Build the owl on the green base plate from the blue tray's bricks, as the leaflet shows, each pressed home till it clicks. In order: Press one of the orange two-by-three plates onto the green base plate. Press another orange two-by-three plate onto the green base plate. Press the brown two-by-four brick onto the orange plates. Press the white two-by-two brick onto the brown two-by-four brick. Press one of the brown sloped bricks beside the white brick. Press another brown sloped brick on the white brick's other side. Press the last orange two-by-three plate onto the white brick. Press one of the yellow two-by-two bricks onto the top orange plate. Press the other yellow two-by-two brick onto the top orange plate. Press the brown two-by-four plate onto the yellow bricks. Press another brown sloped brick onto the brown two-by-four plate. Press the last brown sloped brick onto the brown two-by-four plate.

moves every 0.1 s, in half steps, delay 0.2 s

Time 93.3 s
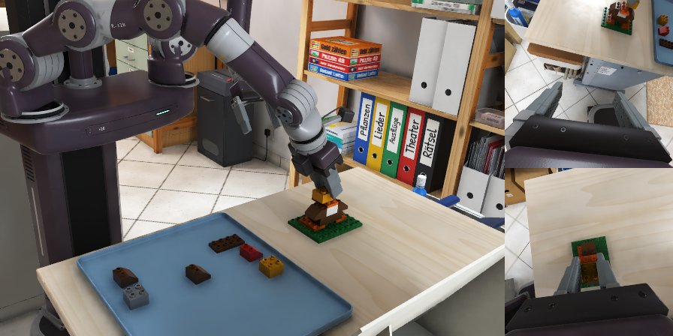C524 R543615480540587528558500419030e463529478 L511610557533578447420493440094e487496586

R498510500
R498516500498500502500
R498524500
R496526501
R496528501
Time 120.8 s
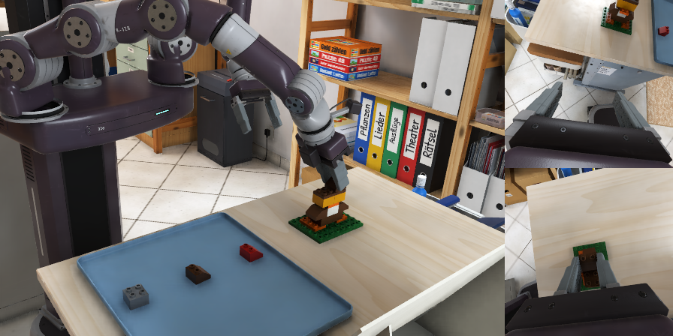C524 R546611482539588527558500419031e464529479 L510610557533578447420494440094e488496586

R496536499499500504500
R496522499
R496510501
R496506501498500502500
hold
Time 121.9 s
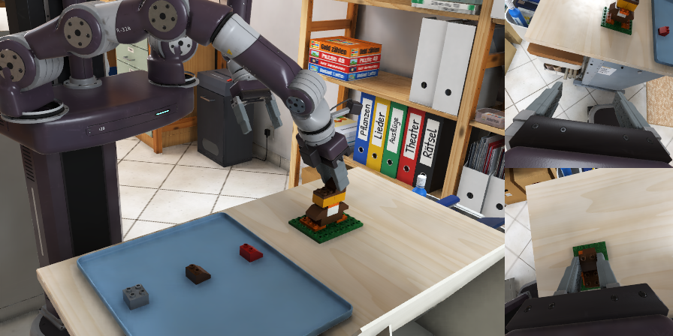C524 R547611482538588527558500419031e464529479 L511610557533578447420493440094e487496586

R498498500500500500514
hold
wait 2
R496498499
R483486490
R467472478
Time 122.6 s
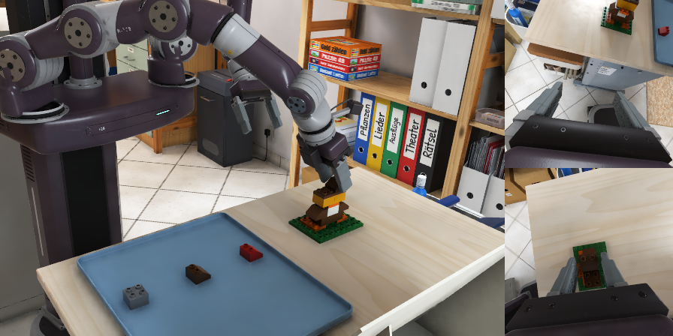C524 R547611482538588527558500419045e464529479 L511610557533578447420493440094e487496586

R447468462500498500500
R429472447
R420478438500498500500
R417486436502496500500
R415494436502496500500
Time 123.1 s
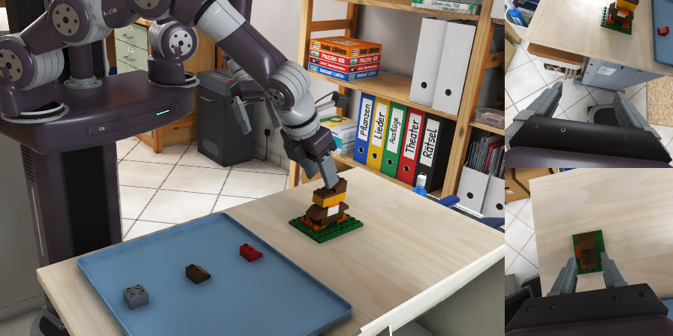C524 R534604472539588527559499419045e455515473 L511610557533578447420493440094e487496586

R415496436500496500500
R415500436500496500500
R415504436502496500500
R418510438
R418518438500496500500
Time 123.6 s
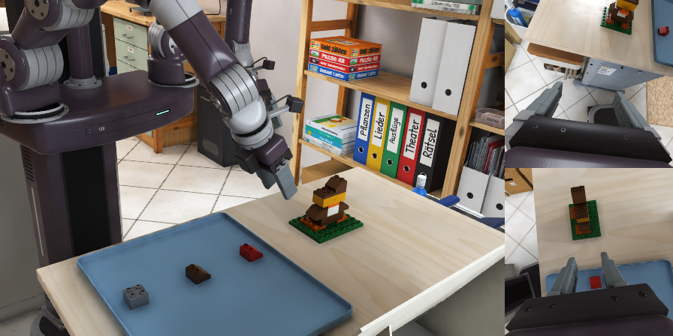C524 R509604453539587530562499421045e443508462 L511610557533578447420493440094e488496586

R420532440500496500500
R424544443
R435552452502498500500
R447558460
R460554471500498500500
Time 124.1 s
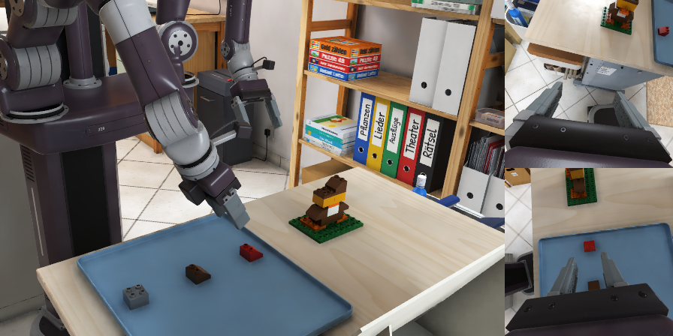C524 R491612438539587531563499423045e435512450 L511610557533578447420493440094e488496586

R471544481
R485526490498500500500
hold
hold
R497512504498500502500
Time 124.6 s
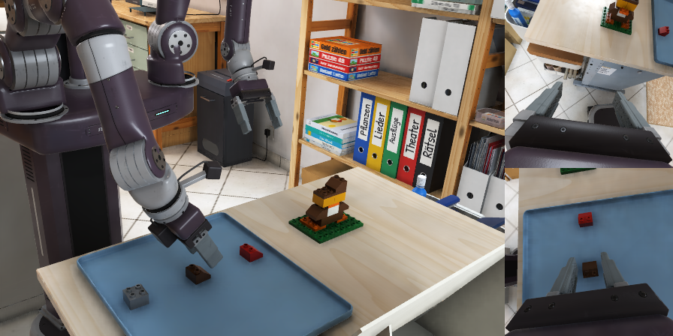C524 R483623432539586532564500424045e434518444 L510610557533578447420493440094e487496586

R495526507
R497526504
R498520500
R498512500
R498504500
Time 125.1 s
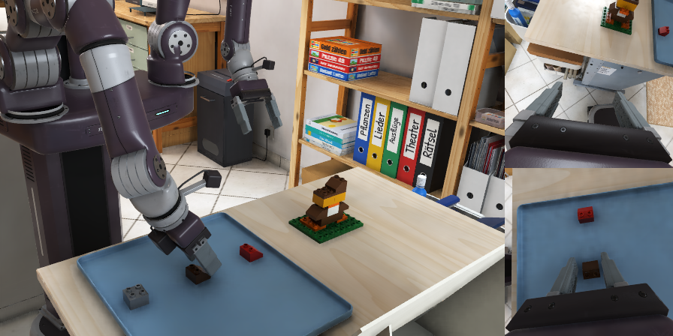C524 R483629433538587532565500424045e435522443 L511610557533578447420493440094e487496586

hold
hold
R498498500500500500460
R498498502500500500460
R500500502500500500460
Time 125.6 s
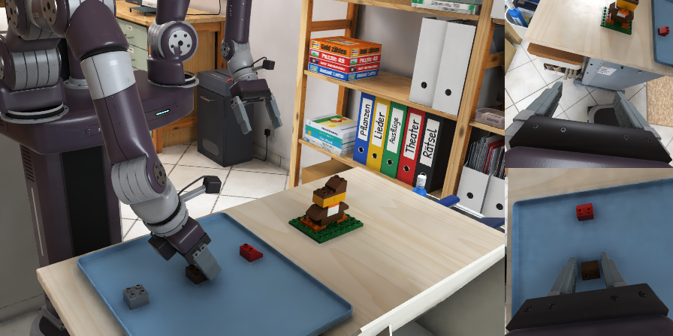C524 R482630433538587532565500424031e435522443 L511610557533578447420493440094e487496586

R500500500500500500490
R498498500500500500490
R498498500500500500490
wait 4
R500472502
R502444504
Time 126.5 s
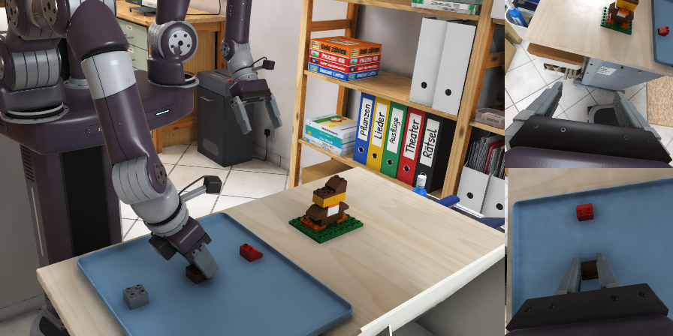C524 R483630433538587532565500424030e435522443 L511610557533578447420493440094e487496586

R509422511
R521414520500502500500
R538418529
R554428542500502500500
R565448550
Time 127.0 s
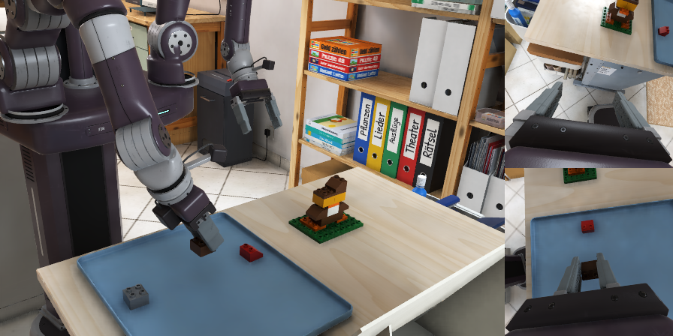C524 R486612436539587530563499423030e433509451 L510610557533578447420493440094e487496586

R572466557502502500500
R576478559
R578490561500504498500
R578496561
R578498561502502498500
